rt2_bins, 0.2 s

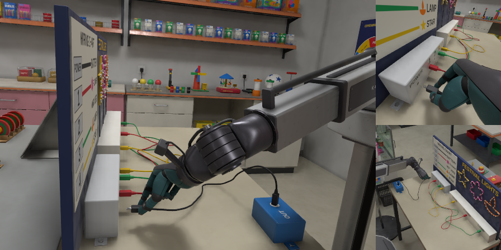R 780 88 50, 52 -4 -85, -7 -100 0, 0, tips 17 35 121, 16 60 122, 7 33 71, -8 29 65, -17 31 57. Base. Camera 875 633 363, -31 -92 -23, -95 30 7

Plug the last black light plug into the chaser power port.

0 128 128 128 128 128 129 255 128 128 128 128 128 128 128 128 128 128 128 128 128 128 128 128 128 128
